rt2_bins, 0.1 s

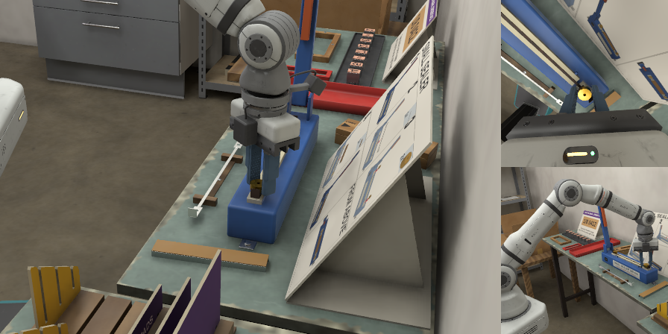R 622 -306 84, 0 1 -100, 51 -86 -1, 28. Base. Camera 506 -1198 592, 10 88 -47, 100 -9 4

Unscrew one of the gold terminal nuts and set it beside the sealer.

0 127 128 128 128 128 172 209 128 128 128
